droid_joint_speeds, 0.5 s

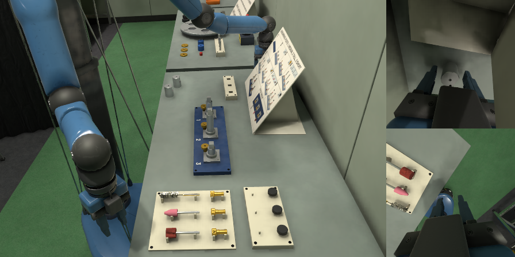R joints 30 10 93 0 -104 -15, 443 -426 90, 0 0 -100, -26 -97 0, 36. L joints 52 34 48 0 -82 -115, 414 641 35, 0 0 -100, -89 -46 0, 64. Torso joints 809. Base. Camera 894 -735 707, -45 68 -57, 85 52 -5

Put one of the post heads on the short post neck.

[0.00, 0.00, 0.00, 0.00, 0.00, 0.00, 0.62, 0.00, 0.05, -0.18, 0.00, 0.14, 0.00, 0.31, 0.000, 0.000, 0.000, 0.000]
